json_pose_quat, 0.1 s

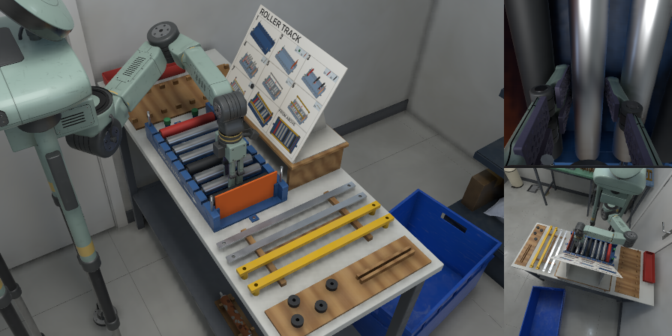R 536 -184 60, 0 -1 -100, -1 100 -1, 36. Base. Camera 37 -1104 1076, 38 62 -68, 86 -52 1
{"arm": {"position": [0.536, -0.184, 0.060], "rotation": [0.002, 0.005, -1.000, 0.003], "gripper": 0.036}, "base": [0.000, 0.000, 0.000]}

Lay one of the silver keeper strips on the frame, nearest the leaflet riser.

{"arm": {"position": [0.536, -0.184, 0.066], "gripper": 0.046}}
